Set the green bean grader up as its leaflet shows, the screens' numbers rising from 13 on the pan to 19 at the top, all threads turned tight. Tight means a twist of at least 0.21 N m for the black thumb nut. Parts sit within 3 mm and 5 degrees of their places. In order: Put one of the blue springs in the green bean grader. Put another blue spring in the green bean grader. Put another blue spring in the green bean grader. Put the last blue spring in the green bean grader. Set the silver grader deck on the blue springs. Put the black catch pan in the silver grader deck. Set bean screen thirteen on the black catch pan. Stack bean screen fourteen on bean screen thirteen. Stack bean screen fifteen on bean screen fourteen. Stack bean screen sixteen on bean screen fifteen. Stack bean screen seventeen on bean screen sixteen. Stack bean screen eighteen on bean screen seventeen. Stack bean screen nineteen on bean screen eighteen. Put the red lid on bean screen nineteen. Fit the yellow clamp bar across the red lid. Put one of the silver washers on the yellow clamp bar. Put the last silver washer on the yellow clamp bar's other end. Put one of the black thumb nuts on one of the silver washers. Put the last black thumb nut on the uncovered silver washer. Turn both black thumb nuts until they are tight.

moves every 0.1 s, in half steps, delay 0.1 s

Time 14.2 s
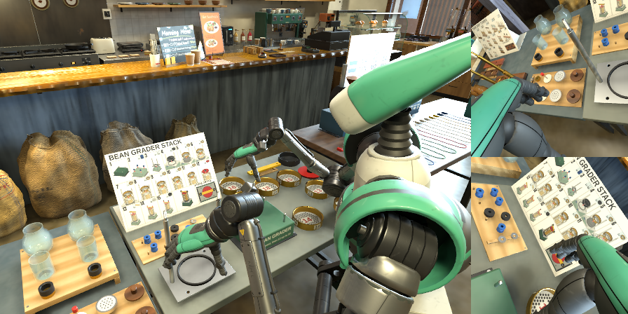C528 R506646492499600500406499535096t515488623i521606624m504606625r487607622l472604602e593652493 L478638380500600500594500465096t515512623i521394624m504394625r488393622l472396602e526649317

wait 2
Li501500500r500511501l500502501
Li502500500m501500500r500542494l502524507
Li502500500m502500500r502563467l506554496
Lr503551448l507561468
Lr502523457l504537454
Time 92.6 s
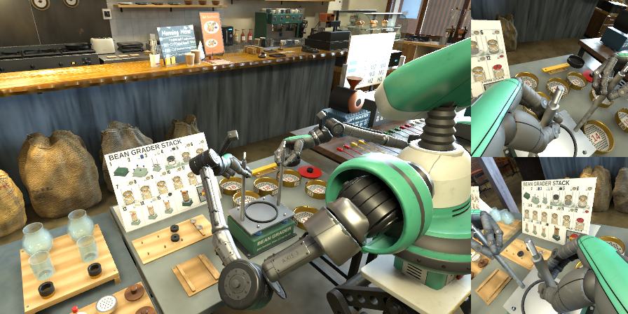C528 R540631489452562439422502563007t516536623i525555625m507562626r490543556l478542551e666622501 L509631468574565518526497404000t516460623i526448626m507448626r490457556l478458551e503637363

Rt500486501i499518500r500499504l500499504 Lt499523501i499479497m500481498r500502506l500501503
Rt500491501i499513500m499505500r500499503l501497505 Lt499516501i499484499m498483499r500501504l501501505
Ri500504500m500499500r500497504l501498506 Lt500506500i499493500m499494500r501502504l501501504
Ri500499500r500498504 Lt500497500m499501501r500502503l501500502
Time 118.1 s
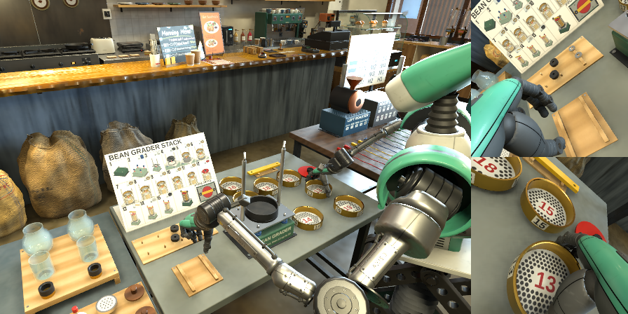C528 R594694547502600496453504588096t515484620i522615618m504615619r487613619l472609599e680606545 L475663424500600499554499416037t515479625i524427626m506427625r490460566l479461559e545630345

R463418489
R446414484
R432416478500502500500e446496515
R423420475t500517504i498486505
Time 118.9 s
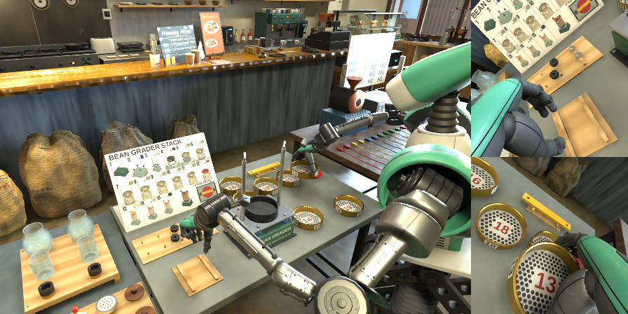C528 R571664540502600497455504589096t515484620i521614618m503615619r487613619l472609599e662604549 L475663424500600499554499416037t515479625i524427626m506427625r490460566l479461559e545630345

R415436467
R412440464e402486488
R410442463e402482483
R412444459e404482476
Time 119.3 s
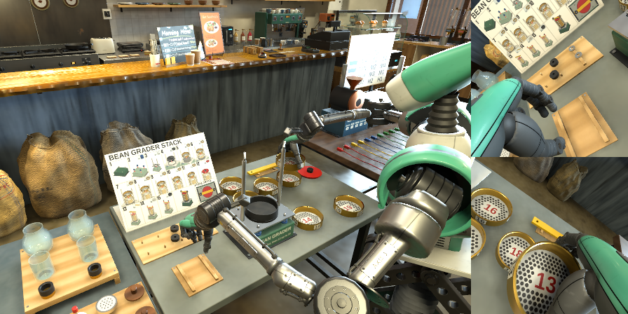C528 R554651533502600496456504590096t515484620i521614618m503615619r487613619l472609599e643603548 L475663424500600499554499416037t515479625i524427626m506427625r490460566l479461559e545630345

R415448456501498501500e408484468
R413452451501496501500t499517504i499485505m501494502e408480460
R415458444
R417464436499496501500
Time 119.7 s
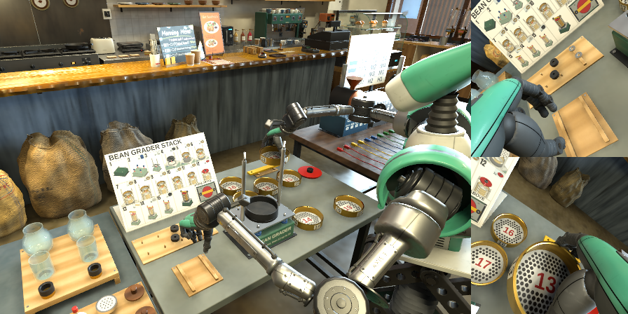C528 R535640524502600497455504589096t515484620i521614618m503615619r487613619l472609599e623599541 L475663424500600499554499416037t515479625i524427626m506427625r490460566l479461559e545630345

R423472427499496501500
R435482417501496501500
R452496409e439490440
R472512406
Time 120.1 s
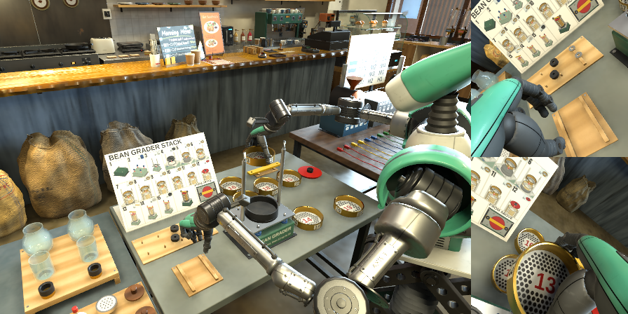C528 R519634509502600496453504588096t514483620i522613619m504614620r487613619l472609599e605597529 L475663424500600499554499416037t515479625i524427626m506427625r490460566l479461559e545630345

R490526407499504501500
R509548414499508501500
R519566423500510500500
R525574437500512500500
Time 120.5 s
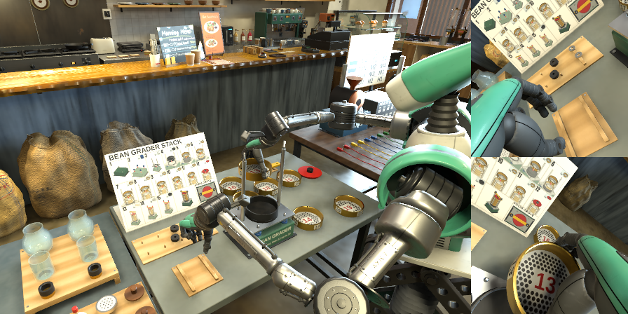C528 R516640490502600497455504589096t514483620i522613619m504614620r487613619l472609599e597599519 L475663424500600499554499416037t515479625i524427626m506427625r490460566l479461559e545630345

R525574452500512500500t500517504i498486505m501495501e491536477
R519558469500510500500e496526484
R514540480500506500500e498518490
R508520491
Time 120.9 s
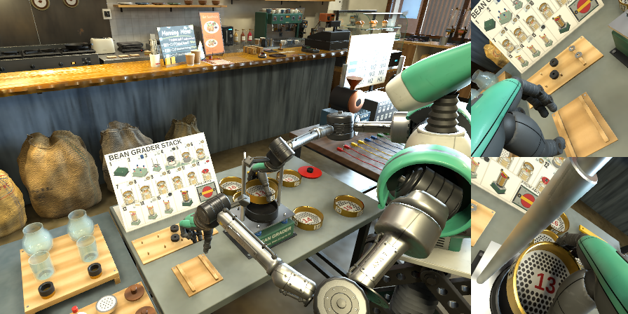C528 R521655479501600497462503593096t514483620i521614619m504614620r487612619l472609599e595607514 L475663424500600499554499416037t515479625i524427626m506427625r490460566l479461559e545630345

R504510496499502499500
hold
hold
hold
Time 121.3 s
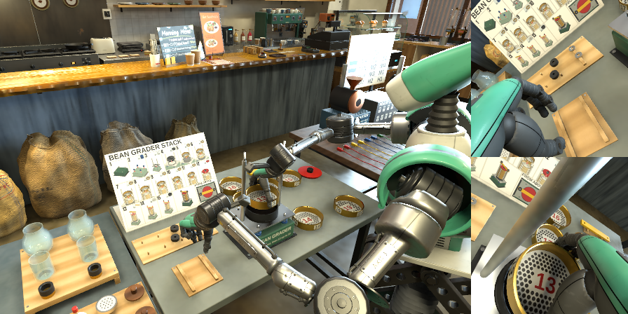C528 R522658478502600496464504593096t514483620i521614619m504614620r487612619l472609599e595608513 L475663424500600499554499416037t515479625i524427626m506427625r490460566l479461559e545630345

R501508499503500503500t501516504i499485505
R501518499503500506500
R501522499
R500518500
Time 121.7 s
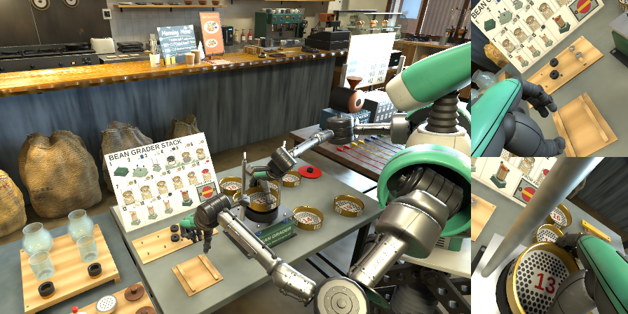C528 R522661478499600498464502593096t515483620i521614619m504614620r487612619l472609599e595609513 L475663424500600500554499416037t515479625i524427626m506427625r490460566l479461559e545630345

R500514500
R500512500
hold
R500502500
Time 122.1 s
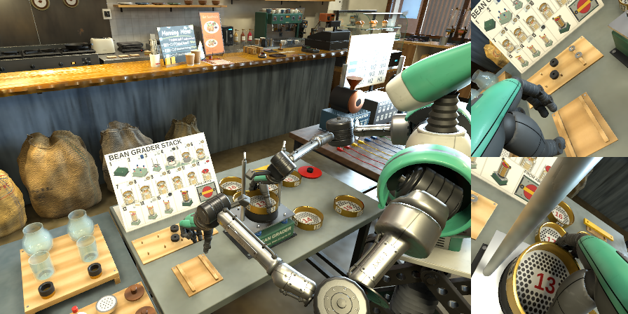C528 R522664478499600497464502593096t515483620i521614619m504614620r487612619l472609599e595611512 L475663424500600500554499416037t515479625i524427626m506427625r490460566l479461559e545630345

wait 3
R503500500t498508502i499492503m500497500
Rt499500500i500500501m500500501
Rt500499499i500501499m500501499r500501499l500501499
R500500500t500498499i500501499m500501499r500502499l500502498
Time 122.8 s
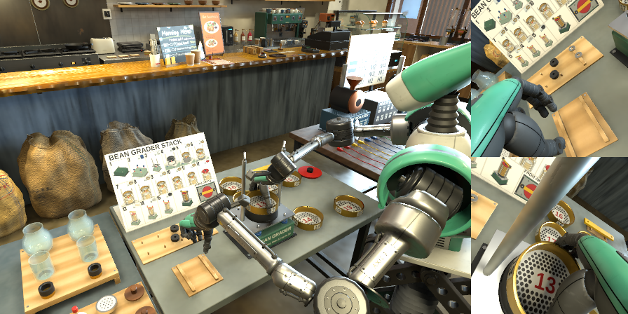C528 R522664478499600498464502593096t515482619i522616618m504615620r487612619l472609599e595611512 L475663424500600500554499416037t515479625i524427626m506427625r490460566l479461559e545630345

Rt499498499i500501499m500502498r500503498l500503498
Rt503497499i500502498m500503498r500504498l500503498
Rt501492496i500506496m500505497r500508494l500507494
hold
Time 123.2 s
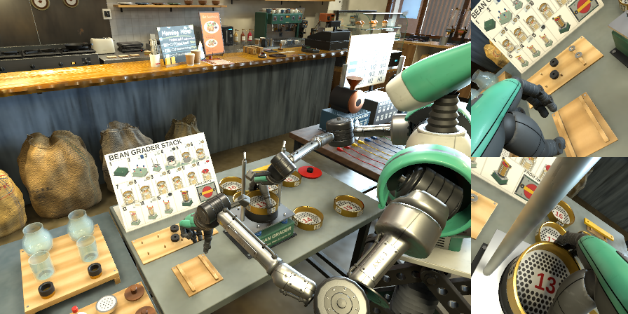C528 R522664478499600498464502593096t516479618i522618616m504618618r487616616l472613596e595611512 L475663424500600500554499416037t515479625i524427626m506427625r490460566l479461559e545630345

Rt498495497i499502499
Rt499498498m500501499
R500490500l500501499
R500472500m500501500
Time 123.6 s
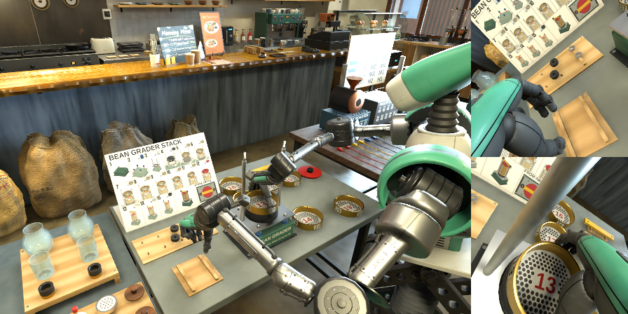C528 R522664478499600497464502593096t515472614i521621614m504621615r487622612l472618592e595611512 L475663424500600500554499416037t515479625i524427626m506427625r490460566l479461559e545630345

R499450504
R494432509500498500500e496464510
R486422520500492500500e499456516
R476418541500486500500e504454521
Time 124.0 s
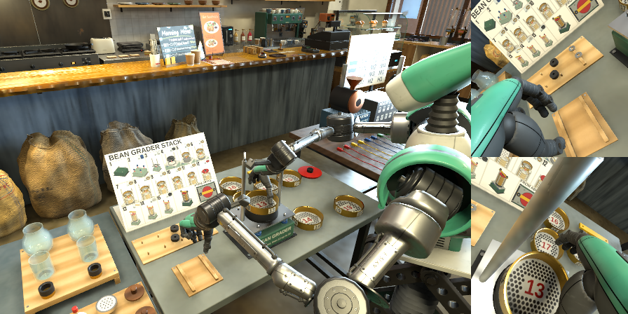C528 R521653479499600497463502593096t515472614i521621614m504622616r487622612l472618592e595607513 L475663424500600500554499416037t515479625i524427626m506427625r490460566l479461559e545630345

R470422563500482500500
R468432578500478500500
R480444589500474500500
R498454593500474500500
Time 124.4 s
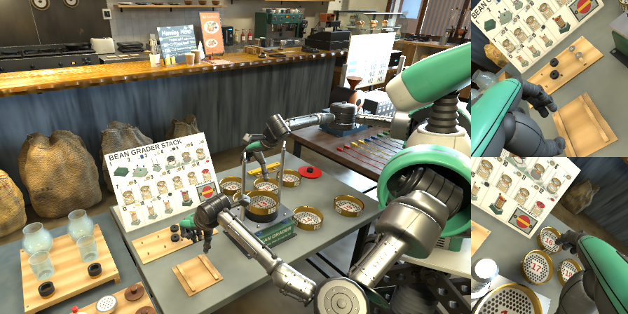C528 R515638493500600497450502587096t515472614i521621614m504622616r487622612l472618592e597599519 L475663424500600500554500416037t515479625i524427626m506427625r490460566l479461559e545630345

R521466587500476500500
R543476579500478500500e567490566
R562488563500484500500e577494564
R577502544500488500500
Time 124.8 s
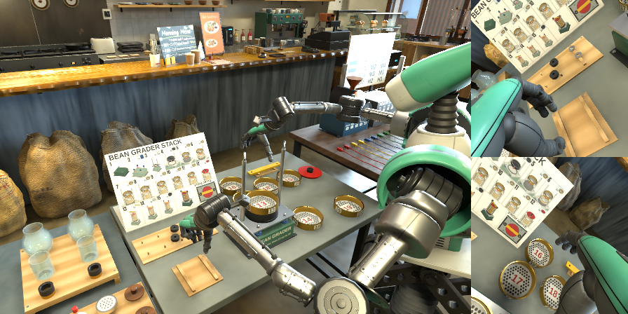C528 R520632510501600498436502577096t515472614i521621614m504622616r487622612l472618592e608596532 L475663424500600500554499416037t515479625i524427626m506427625r490460566l479461559e545630345

R585518522
R589536500
R586550481500504497500
R583558467500508497500
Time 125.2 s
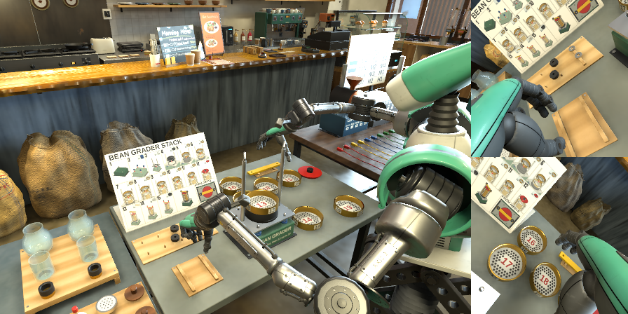C528 R538636514500600498433502574096t515472614i521621614m504622616r487622612l472618592e624598542 L475663424500600500554499416037t515479625i524427626m506427625r490460566l479461559e545630345

R577566458500512497500e527524510
R572574455500514497500e517526503
R566582455500516497500e508534497
R560586458499516499500e504542493
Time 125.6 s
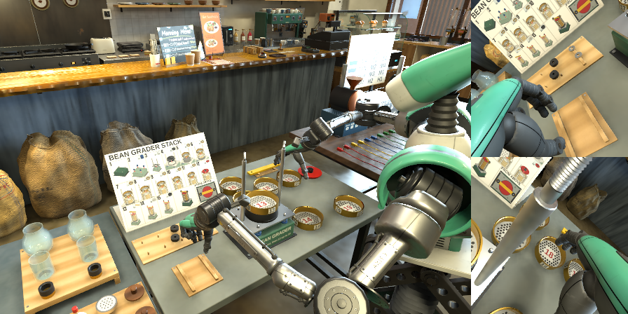C528 R553651505501600498440502580096t515472614i521621614m504622616r487622612l472618592e631604544 L475663424500600500554500416037t515479625i524427626m506427625r490460566l479461559e545630345

R555592461499518499500e500546492
R549594470500520497500
R544594475500520497500
R539594483500518500500
